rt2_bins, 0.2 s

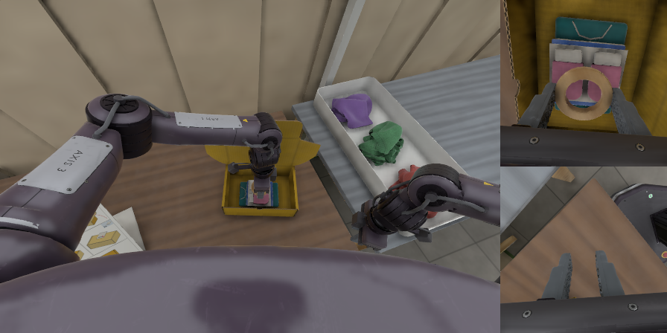R 254 -309 919, -1 0 -100, -94 34 1, 26. L 423 -37 871, 0 0 -100, 100 -2 0, 61. Base. Head 0 60. Camera 122 -3 1537, 50 0 -87, 0 -100 0

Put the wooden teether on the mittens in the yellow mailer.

0 128 128 128 128 128 128 192 132 128 109 128 128 128 133 128 128 128 128 128
